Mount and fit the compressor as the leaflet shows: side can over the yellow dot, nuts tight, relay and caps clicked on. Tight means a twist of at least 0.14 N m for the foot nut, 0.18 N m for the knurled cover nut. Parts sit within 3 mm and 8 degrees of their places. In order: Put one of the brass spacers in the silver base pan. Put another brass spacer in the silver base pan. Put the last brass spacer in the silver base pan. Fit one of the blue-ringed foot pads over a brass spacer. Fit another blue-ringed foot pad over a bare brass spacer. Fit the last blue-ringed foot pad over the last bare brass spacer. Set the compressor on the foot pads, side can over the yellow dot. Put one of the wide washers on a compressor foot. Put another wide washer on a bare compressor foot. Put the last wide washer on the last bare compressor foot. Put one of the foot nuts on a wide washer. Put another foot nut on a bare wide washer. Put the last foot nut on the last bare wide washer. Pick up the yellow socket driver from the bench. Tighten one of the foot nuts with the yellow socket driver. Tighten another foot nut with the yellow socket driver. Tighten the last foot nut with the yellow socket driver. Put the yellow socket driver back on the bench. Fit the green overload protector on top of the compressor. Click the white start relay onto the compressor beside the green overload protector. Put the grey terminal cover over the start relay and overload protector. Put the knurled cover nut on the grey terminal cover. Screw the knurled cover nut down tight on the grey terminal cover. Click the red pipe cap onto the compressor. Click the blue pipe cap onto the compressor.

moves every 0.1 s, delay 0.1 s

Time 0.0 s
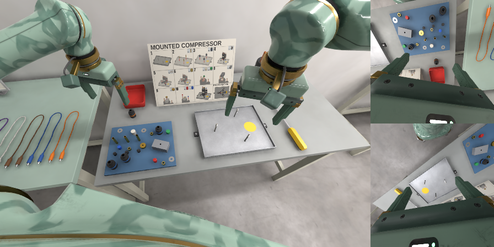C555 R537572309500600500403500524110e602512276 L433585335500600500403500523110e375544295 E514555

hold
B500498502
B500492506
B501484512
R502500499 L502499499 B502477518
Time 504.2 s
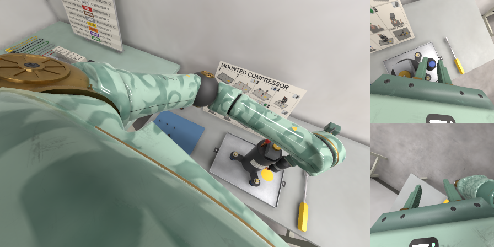C559 R640607200509594467404500473055e605545153 L591619292548585524544500410025e505570321 E544559

L500471500500500501540
L500467499500500501537
L500462499
L499462500
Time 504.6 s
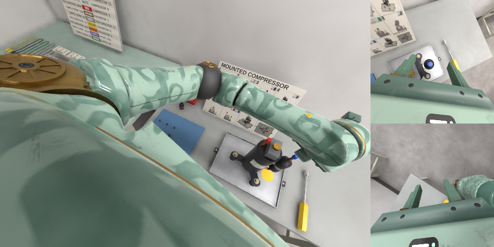C559 R640607200509594467404500473055e605545153 L591606292547585523544500410080e507564323 E544559

L499467500
L500478500500500500500
L500490500
hold
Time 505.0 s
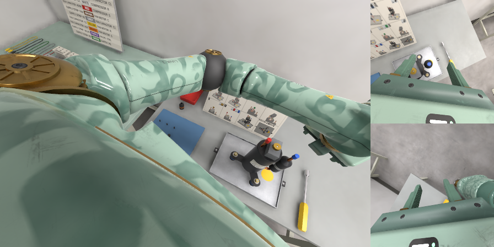C559 R640607200509594467404500473055e605545153 L591594292548585523544500410080e509558325 E544559

hold
L493507503497503506460
L487513506495506513460
L484516508494508516470
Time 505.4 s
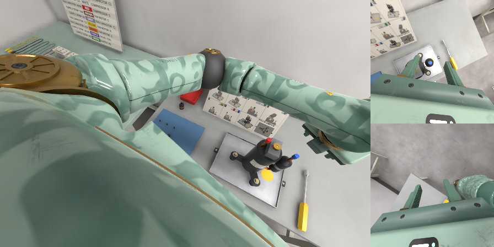C559 R640607200509594467404500473055e605545153 L589596293543588520541500409047e509557326 E544559

L484515508493508516500
L483515507494508516500
L483515507495508516500
L483515508495508516500
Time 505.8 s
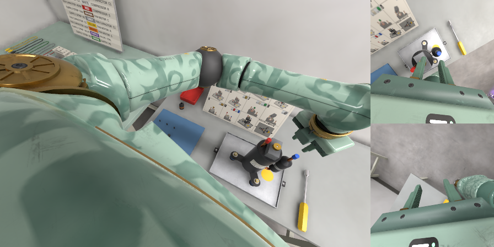C559 R640607200509594467404500473055e605545153 L582603296523597508530500405032e507557328 E544559

L483515508495507516500
L486518507497506514500
L489520506498505510500
L493514503
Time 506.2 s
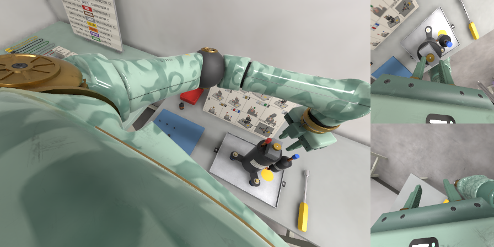C559 R640607200509594467404500473055e605545153 L577609299505600501521500402032e508558327 E544559

L497505501500500502500
hold
hold
hold
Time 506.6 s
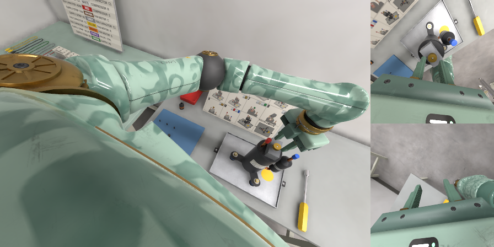C559 R640607200509594467404500473055e605545153 L575613300499600500519500402032e508559326 E544559

L500499500
hold
L500498500
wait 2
L500500500
hold
L499502500500504500500
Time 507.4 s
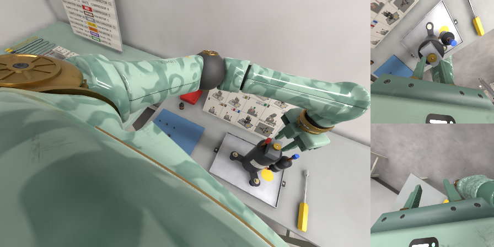C559 R640607200509594467404500473055e605545153 L575612300500600500519500402032e508559326 E544559

L499507499500509499500
L499511499500512499500
L499512499500511500500
L500512500500508500500
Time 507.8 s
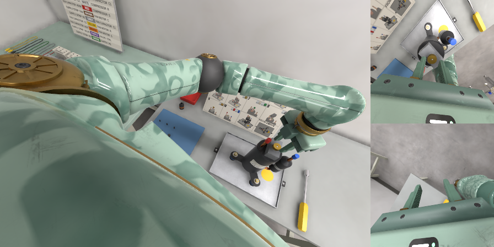C559 R640607200509594467404500473055e605545153 L575615300500600500509500400032e507561326 E544559

L500513500e498511495
L499510500e498510496
hold
L500501500
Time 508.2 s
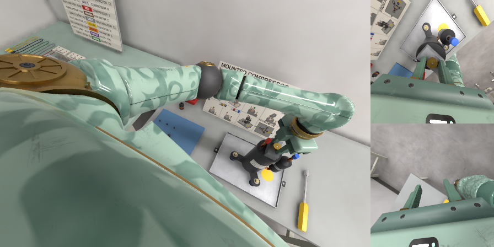C559 R640607200509594467404500473055e605545153 L575620300500600500502500400032e507565324 E544559

hold
L500501500501500500494
hold
hold
L499501500500500500494
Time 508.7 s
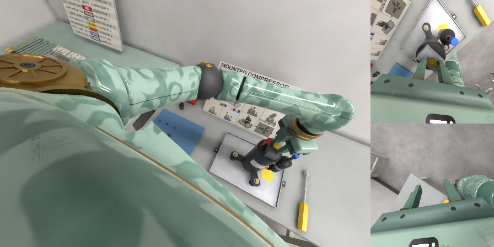C559 R640607200509594467404500473055e605545153 L575620300500600500501500400027e507565324 E544559

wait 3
L499501500500500500494
hold
hold
L500501500500515500500
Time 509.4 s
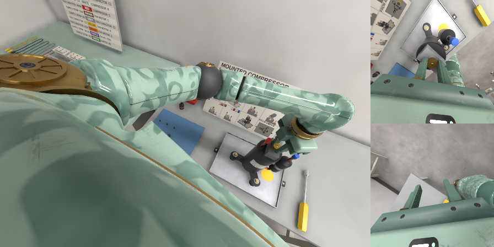C559 R640607200509594467404500473055e605545153 L575620300500600500502500400024e507565324 E544559

L500501500500529500500
L499501500501536500500
L499501500501535500500
L498501500500523500504
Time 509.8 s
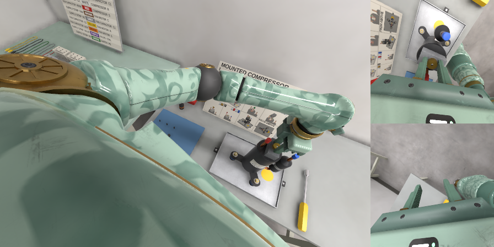C559 R640607200509594467404500473055e605545153 L575620300500600500464500407025e506566323 E544559

hold
L498501501500502500500
L498501501500501500504
hold
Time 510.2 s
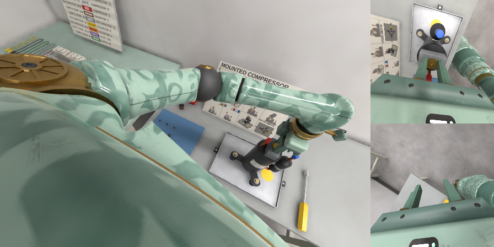C559 R640607200509594467404500473055e605545153 L575620300501600500451500413024e506566323 E544559

hold
L498501501501500501510
hold
L499501499
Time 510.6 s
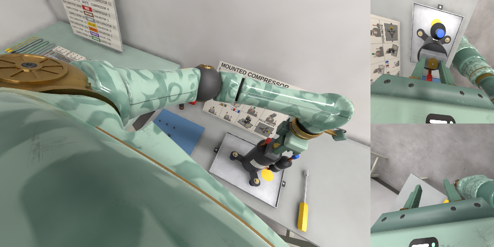C559 R640607200509594467404500473055e605545153 L575620300500600500451500413034e506566323 E544559

L499501499500500500500
L498495499
L498483499
L499473500
L500469500
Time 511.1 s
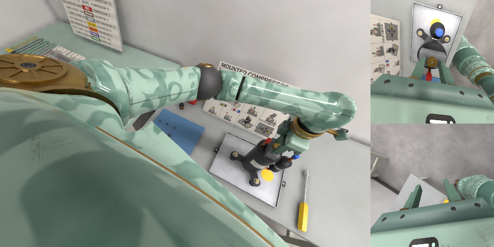C559 R640607200509594467404500473055e605545153 L575617300500600500451500413034e507565324 E544559

L500467500500500500540
L499463500500500500540
L499463500500500501525
L499466500
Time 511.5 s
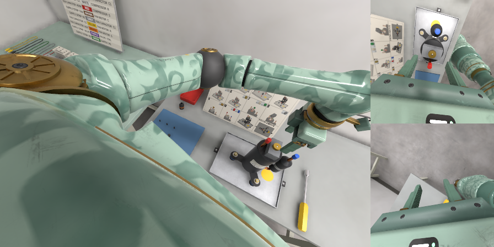C559 R640607200509594467404500473055e605545153 L575603300501600500451501413074e508556327 E544559

L499476500
L499488500
hold
hold
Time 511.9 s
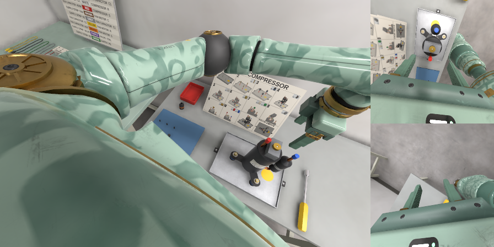C559 R640607200509594467404500473055e605545153 L575593300500600500451500413080e509549329 E544559

hold
hold
hold
hold
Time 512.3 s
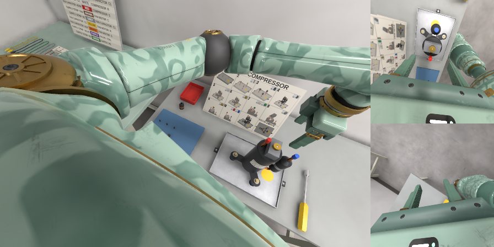C559 R640607200509594467404500473055e605545153 L575593300500600500451500413080e509549329 E544559

hold
hold
hold
hold
